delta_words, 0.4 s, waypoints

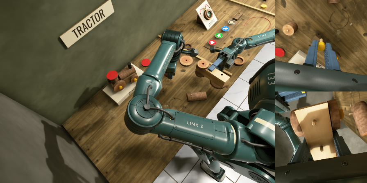R 227 687 458, -75 1 -67, 1 100 0, 47. L 47 648 442, -1 100 1, -24 0 -97, 16. Base. Camera 827, -14 86 49, 99 16 0

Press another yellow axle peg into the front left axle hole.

R up 1 tipaway 0 close 10 L right 117 up 58 away 36 cw 14 close 16 B500500500
